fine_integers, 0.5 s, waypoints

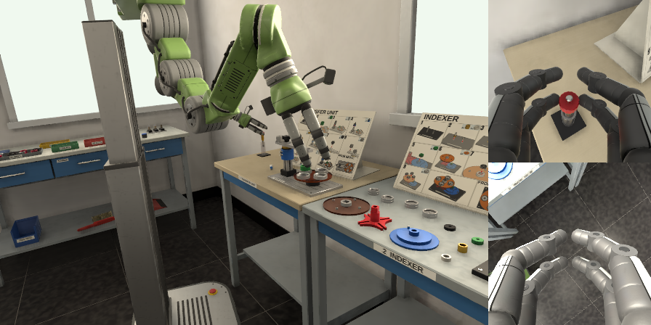R 316 -695 299, 29 -22 -93, -36 -93 10, 4, tips 18 -10 147, 18 10 147, -18 10 147, -18 -10 147. L 559 499 148, 81 -22 -54, -26 -97 0, 15, tips 19 16 147, 18 -16 146, -18 -19 148, -18 19 148. Base. Camera 63 -1243 455, 20 94 -26, 97 -23 -8
31580,-69534,29949,28897,-5213,4898,417,1842,-986,14671,1842,1031,14696,-1842,1031,14696,-1842,-989,14693,55947,49887,14826,26327,-3512,14310,1543,1869,1561,14664,1842,-1582,14647,-1842,-1913,14758,-1842,1880,14761,0,0,0

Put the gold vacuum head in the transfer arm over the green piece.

31573,-69587,29868,28888,-5195,4862,348,1842,-1011,14646,1842,991,14642,-1842,991,14642,-1842,-977,14697,55914,49822,19408,26349,-3500,14212,1590,1875,1586,14673,1842,-1632,14652,-1842,-1095,14446,-1842,1063,14457,38,25,6
